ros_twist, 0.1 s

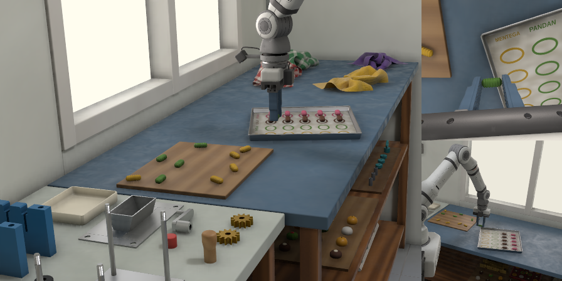R 461 -365 71, 0 1 -100, -30 -95 -1, 32. Base. Camera 609 1238 490, 1 -96 -29, -100 0 -5

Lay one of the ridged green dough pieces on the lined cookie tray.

twist: {linear: {x: -0.219, y: -0.110, z: -0.002}, angular: {x: 0.02, y: -0.02, z: 0.22}}
gripper: {position: 0.031}
cmd_vel: {linear: {x: 0.000, y: 0.000}, angular: {z: 0.00}}
